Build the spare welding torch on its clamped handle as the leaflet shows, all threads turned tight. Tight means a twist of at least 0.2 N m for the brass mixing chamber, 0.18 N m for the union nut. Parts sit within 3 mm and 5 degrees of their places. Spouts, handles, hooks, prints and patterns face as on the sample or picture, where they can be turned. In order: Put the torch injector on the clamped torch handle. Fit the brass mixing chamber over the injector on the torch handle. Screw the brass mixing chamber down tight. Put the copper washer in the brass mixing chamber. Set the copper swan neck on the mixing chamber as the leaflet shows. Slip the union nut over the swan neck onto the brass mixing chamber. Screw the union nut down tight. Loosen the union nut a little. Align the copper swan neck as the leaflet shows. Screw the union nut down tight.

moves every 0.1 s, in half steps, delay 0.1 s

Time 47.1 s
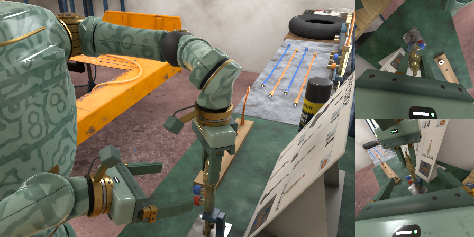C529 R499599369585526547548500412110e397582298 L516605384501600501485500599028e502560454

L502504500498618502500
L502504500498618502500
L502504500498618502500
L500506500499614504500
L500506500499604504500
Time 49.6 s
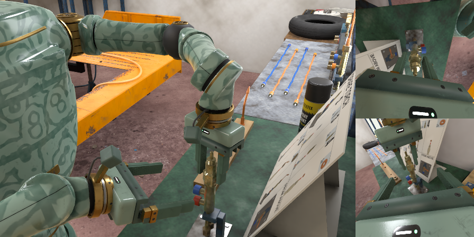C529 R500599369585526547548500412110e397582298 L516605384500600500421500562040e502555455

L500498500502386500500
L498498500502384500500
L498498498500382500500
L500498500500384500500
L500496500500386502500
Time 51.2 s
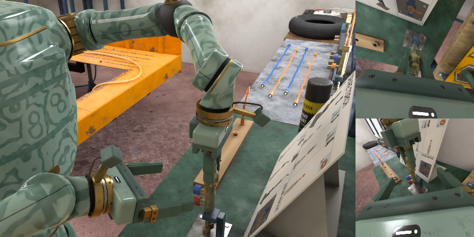C529 R500599369585526547548500412110e397582298 L517605384500600501459501409028e500541454

L497500496498570500500
L498500498498596500500
L498500498498610500500
L498500498498616500500
L498500500498618500500
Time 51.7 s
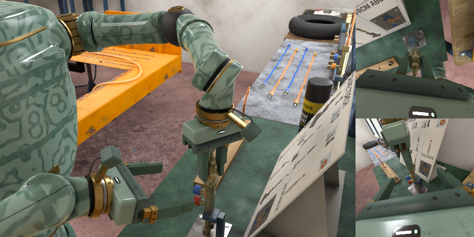C529 R500599369585526547548500412110e397582297 L516605384500600501403501475028e502548455

L498502500498618500500
L500502500498618502500
L500502502498620502500
L500502502498622500500
L501502504498626500505
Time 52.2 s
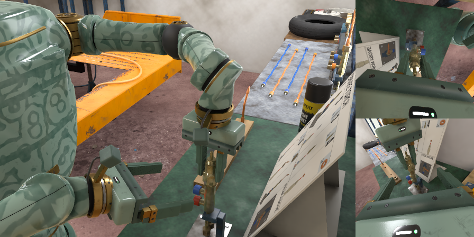C529 R499599369585526547548500412110e397582298 L516605383500600500424500565030e502555455

L505504507498628500505
L505504503500628500505
L502504502500626498500
L500504500498620500505
L500504500498618500500
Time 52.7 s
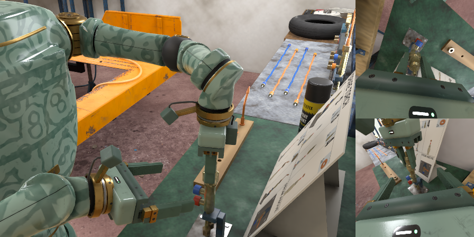C529 R499599369585526547548500412110e397582298 L516605384500600500528500596031e502563454

L502504500498622500505
L500504500496624501505
L498504500496608501505
L498504500498586500505
L498504500498552500500
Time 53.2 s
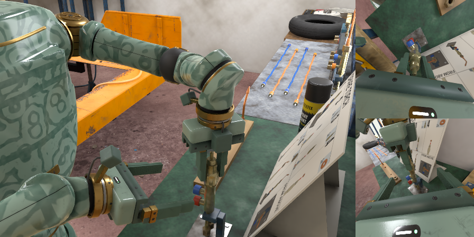C529 R499599369585526547548500412110e397582298 L517605384501600501598499521032e499571451

L498504500498524502505
hold
hold
hold
hold
L498504502500506502510
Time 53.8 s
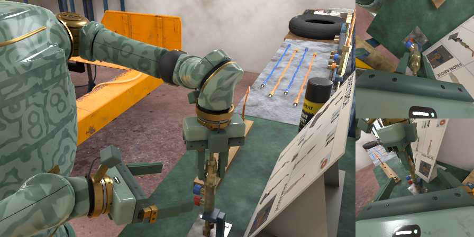C529 R499599369585526547548500412110e397582298 L517605384501600500599499513032e499572451

L498504502500506502508
hold
L498498500
L498486500
L498464500
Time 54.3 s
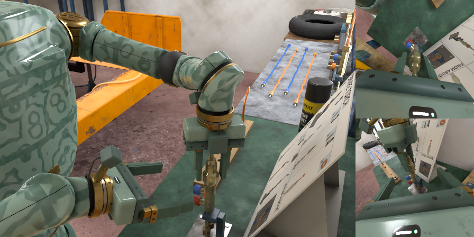C529 R499599369585526547548500412110e397582298 L516605384500600500599500510040e499572451

L500442500
L500428500
L500422502500498500489e507430503
L501420506498496500500
L510446531498482500500
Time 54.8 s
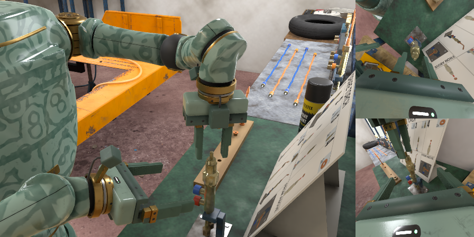C529 R500599369585526547548500412110e397582297 L516590384500600500599500511031e501559451

L522494569500458500500
L530532596502440500500
L532546606502434500500
L532548608500434502500
L530548608500434502500
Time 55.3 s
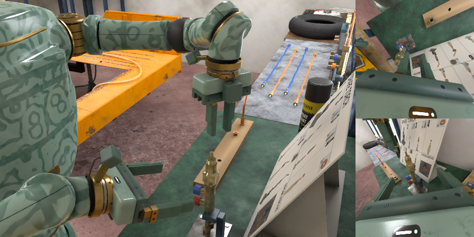C529 R500599369585526547548500412110e397582297 L523591406500600500583500556029e505557477

L530546608502434500500
L532548610502434500500
L532546608502434500500
L532548608502434500500
L532548608502434500500
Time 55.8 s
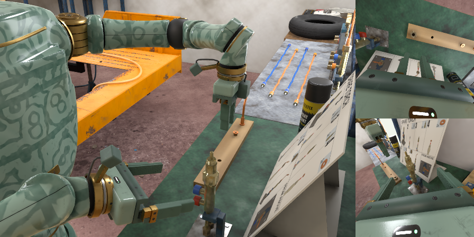C529 R500599369585526547548500412110e397582297 L532605436500600500533500594029e500562503

L532546608502434500500
L530546608500434500500
L530546608500434500500
L530546608502436500500
L532546608502436500500
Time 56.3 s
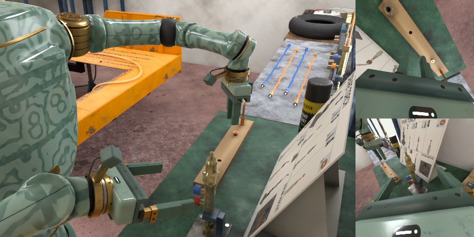C529 R500599369585526547548500412110e397582297 L541617462500600499476501597029e493565517

L528546596502440500500
L522546581502450498500
L515544554502468498500
L507538523
L501528504500498500500
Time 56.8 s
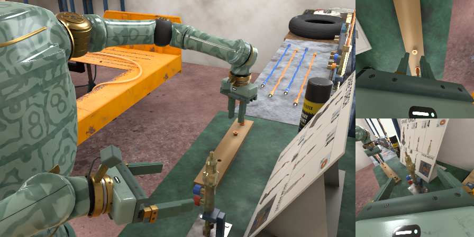C529 R500599369585526547548500412110e397582297 L548630486500600500432500574029e487567525

L498512498
hold
hold
L500498500
L502508500
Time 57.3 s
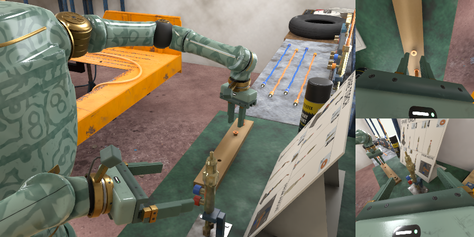C529 R500599369585526547548500412110e397582297 L548634486500600500432500573029e487568525

L504524501
L505532503
L503532504
L500524502
L498512500
